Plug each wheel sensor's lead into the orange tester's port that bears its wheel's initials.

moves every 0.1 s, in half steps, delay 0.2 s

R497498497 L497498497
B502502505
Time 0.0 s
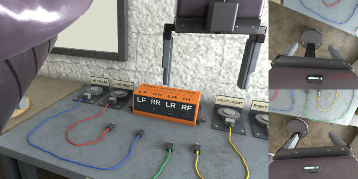C522 R529529326500600500599500488110e521452251 L428547342500600500599500488110e356449343

B506508518
L496500501 B511516535
B515523549
B518527559
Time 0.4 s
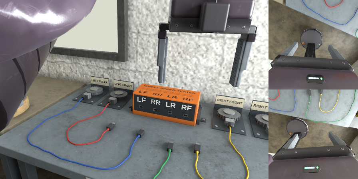C522 R523529334500600500600500493110e518452260 L422547345499600500600501494110e349449342

B519530564
B519530564
B517527559
B514521549
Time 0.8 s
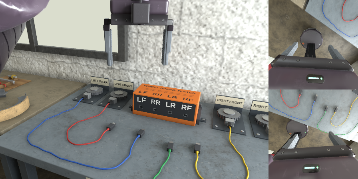C522 R494528364501600500599499513110e506452289 L392548355500600499599500513110e324449338

B510515534
R504500496 B505508517
hold
hold
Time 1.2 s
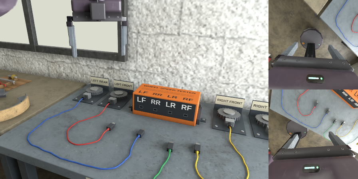C522 R476528377501600500597499523110e496452304 L376547357500600500597500524110e310449333

hold
hold
hold
hold
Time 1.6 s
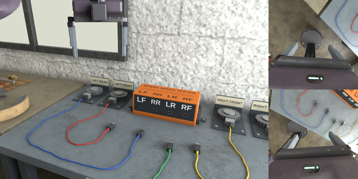C522 R478529377500600500597500523110e497452304 L378547357500600500597501523110e311449333

hold
hold
hold
R500502500500502500460
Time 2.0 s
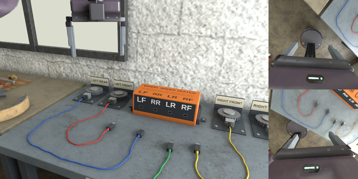C522 R477529377500600500597500523110e496452304 L377547357500600500597500524110e310449333

R499520514506508500460
R500540530511516498460
R502558544516524497500
R504572553519528497500
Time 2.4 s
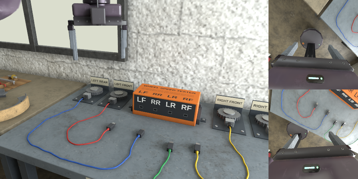C522 R478533381501600504599498517110e499454306 L377547357500600500597500524110e310449333

R504576555520530498460
R504578553521530497460
R503578551521530497464
R503580548521530497500e518540551
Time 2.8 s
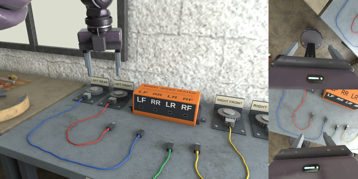C522 R479553394506598519600496491049e506463315 L377547357500600500597500524110e310449333

R504582547521532497500e515546556
R505584544521532497500
R503586540521530497500
R504586534520528498500
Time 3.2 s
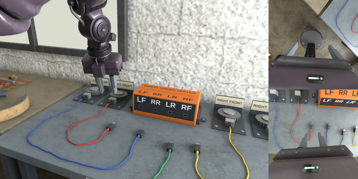C522 R480569404512595530595497470034e509474327 L377547357500600500597500524110e310449333

R502578523514520498500
R501564513509512498500
R501542504
R500524500
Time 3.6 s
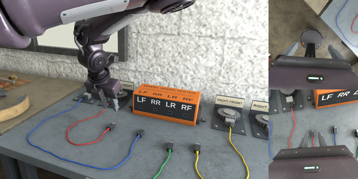C522 R480588410519591537589500455034e513492334 L377547357500600500597500524110e310449333

R499510499
hold
hold
R500496497
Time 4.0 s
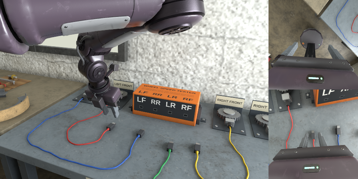C522 R480590410519591537589500455034e513496334 L377547357500600500597500524110e310449333

hold
R499506496
R495522494501500501500
R493534493
R495540494
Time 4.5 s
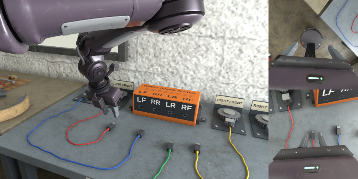C522 R480593410519591538589500455034e513497334 L377547357500600500597500524110e310449333

R498538494501498499500
R497528497
R497516497
R497510497
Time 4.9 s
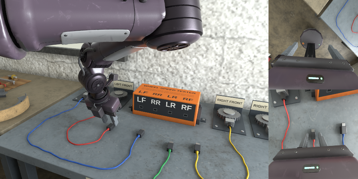C522 R480600409519591538590500456034e514505334 L377547357500600500597500524110e310449333

R499506496500500500466
R500502497
hold
hold
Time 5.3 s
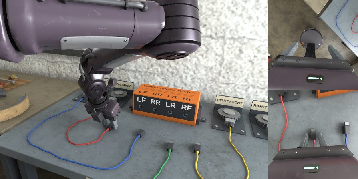C522 R479603409519591538590500456034e514507334 L377547357500600500597500524110e310449333

hold
hold
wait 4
R499496496
hold
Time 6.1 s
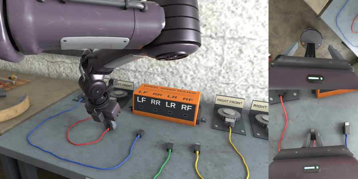C522 R479603409519591538590500456018e514507334 L377547357500600500597500524110e310449333

hold
hold
R506478498
R517458501
R539450508500496500500
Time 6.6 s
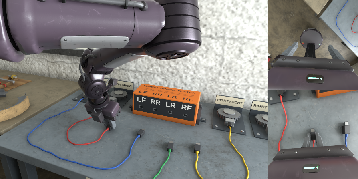C522 R480601409519590538590500456018e514504334 L377547357500600500597500524110e310449333

R563450514500492500500
R581466522501492501500
R586488531501492501500
R567504537500494500500e501508504
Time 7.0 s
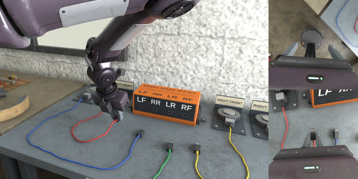C522 R490592412517590539591500459018e511483334 L377547357500600500597500524110e310449333

R542510538500496500500
R521506527
R508498515501500499500
hold
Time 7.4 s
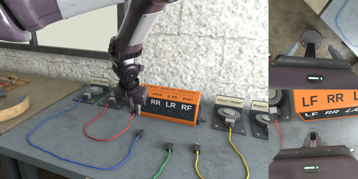C522 R504594421515591539593501463018e512486335 L377547357500600500597500524110e310449333

hold
hold
hold
R504502510499500499500
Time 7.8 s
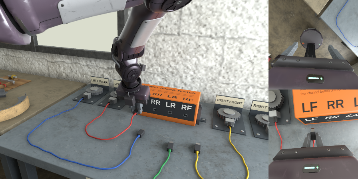C522 R504593422515590540593501463018e512487335 L377547357500600500597500524110e310449333

R509502522
R509500519
R506498513
R504498510
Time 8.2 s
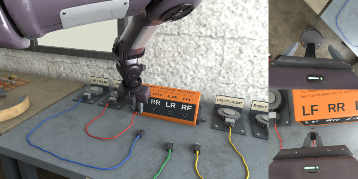C522 R505594426516591539593500463018e513494335 L377547357500600500597500524110e310449333

R505496509
R506496510
R508496515501500499500e500572492
R509496519
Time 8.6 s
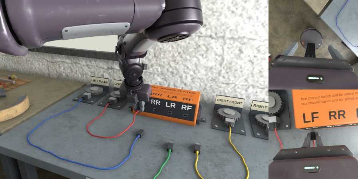C522 R506594428516591539593500463018e514504334 L377547357500600500597500524110e310449333

R509498522504500499500
R510498520
R507498517506502498500
hold
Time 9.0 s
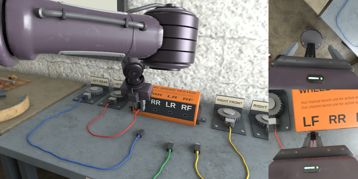C522 R507594430515591538593500463018e513513334 L377547357500600500597500523110e310449333

R506498513
R503496503504502499500
R499496493503502500500
R498496491
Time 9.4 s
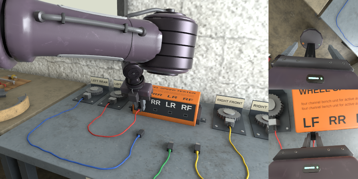C522 R507594430516591539593499463018e513512333 L377547357500600500597500524110e310449333

R496496493500500500500
hold
hold
R496496493500500500516
